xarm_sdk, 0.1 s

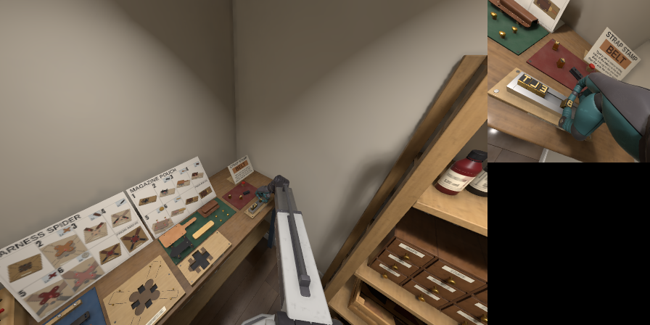R 695 -186 834, -7 3 -100, 90 42 -5, 0, tips 18 35 104, 20 60 105, 7 33 70, -8 28 64, -17 31 56. Base. Camera 39 143 1628, 79 -25 -56, -30 -95 0
arm.set_servo_cartesian([695.5, -185.5, 833.8, -177.1, -3.5, 114.9])
arm.set_gripper_position(0)
arm.move_thumb(18.4, 34.6, 104.2)
arm.move_index(20.0, 60.2, 104.7)
arm.move_middle(6.8, 32.8, 70.0)
arm.move_ring(-8.3, 28.4, 64.3)
arm.move_little(-17.0, 31.4, 55.8)
base.move(0.0, 0.0, 0.0)

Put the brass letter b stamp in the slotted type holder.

arm.set_servo_cartesian([681.8, -162.8, 834.4, -177.1, -3.6, 115.0])
arm.set_gripper_position(1)
arm.move_thumb(18.8, 41.0, 100.0)
arm.move_index(20.8, 50.9, 100.1)
arm.move_middle(6.8, 32.9, 70.0)
arm.move_ring(-8.5, 28.5, 62.8)
arm.move_little(-16.5, 31.4, 56.5)
